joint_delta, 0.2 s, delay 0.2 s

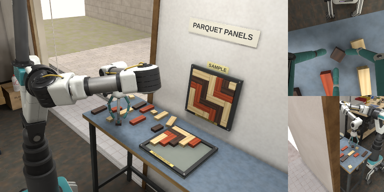R joints 113 42 -112 137 91 -74 35, 435 -94 44, 0 0 -100, 54 84 0, 54, tips 0 -34 200, 28 16 200, -29 17 200. Torso joints 269. Base. Camera -162 -1114 797, 53 71 -46, 81 -58 5

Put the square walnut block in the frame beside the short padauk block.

R498499501501498502513499t500500500i500500500m500500500 B500500500
